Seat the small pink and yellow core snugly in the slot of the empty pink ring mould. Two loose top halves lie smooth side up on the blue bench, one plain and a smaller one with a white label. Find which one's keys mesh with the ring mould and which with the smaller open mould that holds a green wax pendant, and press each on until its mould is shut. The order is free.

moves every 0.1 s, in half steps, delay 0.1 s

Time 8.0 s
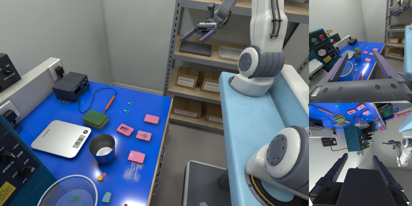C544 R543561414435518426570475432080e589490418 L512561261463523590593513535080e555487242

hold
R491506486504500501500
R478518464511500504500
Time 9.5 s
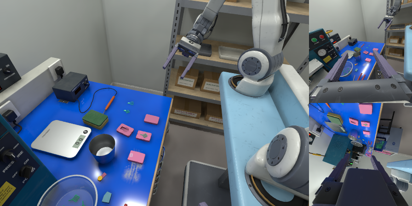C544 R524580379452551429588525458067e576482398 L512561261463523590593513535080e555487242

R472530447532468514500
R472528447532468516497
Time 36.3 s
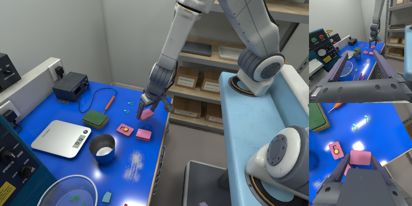C544 R499627369481596519576503564065e539498361 L512561261463523590593513535080e555487242

R481500488498452500500
R481500488498452500500
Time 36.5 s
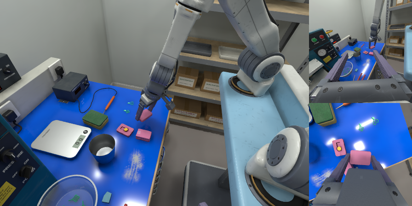C544 R498627368478596515566504575065e539498362 L512561261463523590593513535080e555487242

R481498488498452500500
R481500488497452503500
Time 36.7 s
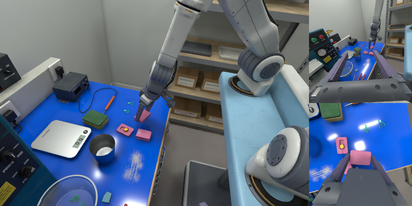C544 R496627367476596511555504583065e539498363 L512561261463523590593513535080e555487242

R481500488497452503500
R481500488497452503500
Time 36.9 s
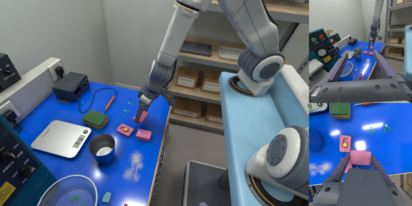C544 R495627365475596507543505590065e538498364 L512561261463523590593513535080e555487242

R481498488498454502500
R481498488498454502500
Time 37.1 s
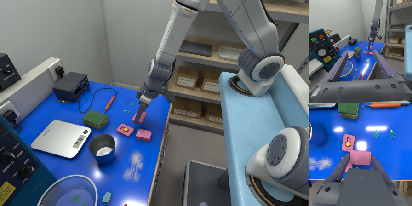C544 R493627364473596502529506595065e538498366 L512561261463523590593513535080e555487242

R481498488499452504500
R483498487499452504500
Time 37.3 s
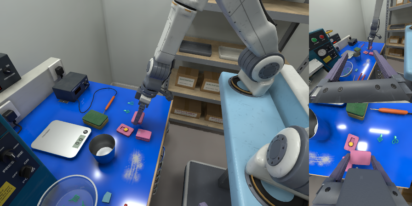C544 R491627363472596498516506598065e537498367 L512561261463523590593513535080e555487242

R483498487499452504500
R483500487499452504500
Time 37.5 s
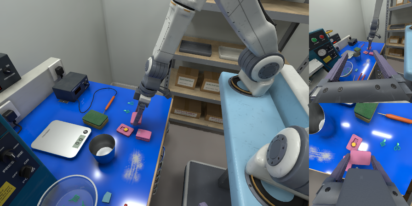C544 R490627362472596494502507600065e537499368 L512561261463523590593513535080e555487242

R483500487499452504500
R483500489499452504500
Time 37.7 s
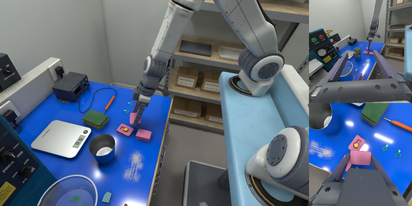C544 R488627361472595490488507599065e536499369 L512561261463523590593513535080e555487242

R483500489499452506500
R483502489501452506500
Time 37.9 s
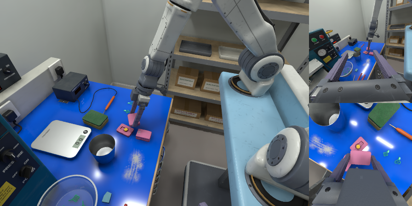C544 R487627360473595485473507596065e535500370 L512561261463523590593513535080e555487242

R485502489501452506500
R485504489501452504500
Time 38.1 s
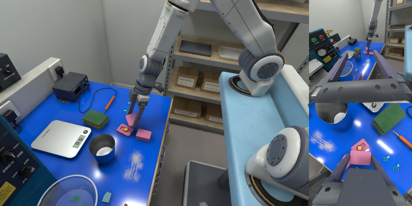C544 R485627359473595482460506591065e535501371 L512561261463523590593513535080e555487242

R486504491501454504500
R486506491501454506500
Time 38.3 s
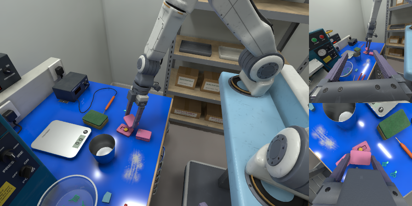C544 R484628358475594478447505585065e534502372 L512561261463523590593513535080e555487242

R488508490501452506500
R488508490501452506500
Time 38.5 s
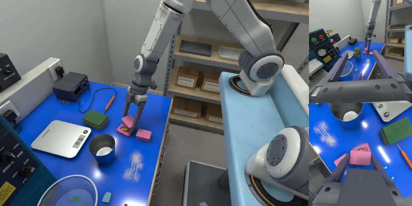C544 R483628358477594476439505579065e532504372 L512561261463523590593513535080e555487242

R490508492503452505500
R490512492503454505500
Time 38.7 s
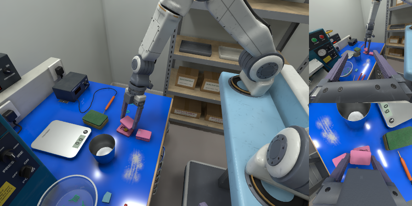C544 R482629357479594473425503567065e531505373 L512561261463523590593513535080e555487242

R486516491503464503500
R481522490502474502500
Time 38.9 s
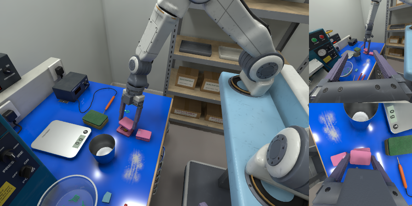C544 R481630356481594471417501556065e530507373 L512561261463523590593513535080e555487242

R486518493500486502500
hold
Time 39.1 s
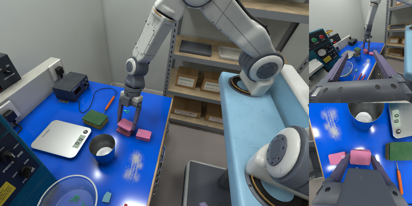C544 R480632355484594470412500548065e528509373 L512561261463523590593513535080e555487242

hold
hold
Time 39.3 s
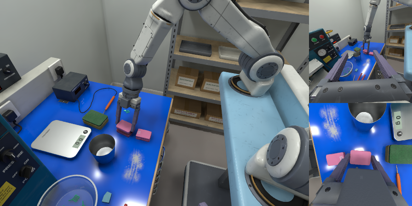C544 R479633354484594469411500546065e527510373 L512561261463523590593513535080e555487242

R500500500
hold
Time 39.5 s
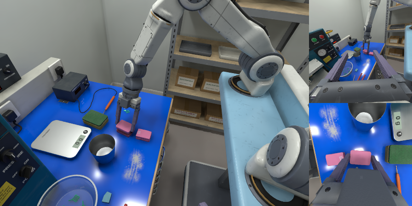C544 R479633355484594469411500546065e527510373 L512561261463523590593513535080e555487242

R500506500
R498518500502498498500
R498528500
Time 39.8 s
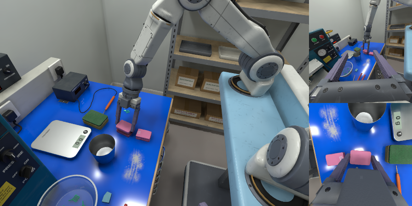C544 R479633355484594469411500546065e527511373 L512561261463523590593513535080e555487242

R500530498
R500522500
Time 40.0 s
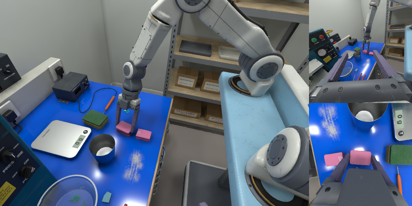C544 R479636355485594470411500545065e526512373 L512561261463523590593513535080e555487242

R500516500
R500510500
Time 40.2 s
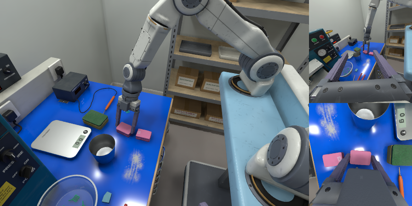C544 R479637355485594470411500545065e525513373 L512561261463523590593513535080e554487242

R500506500
R500500500
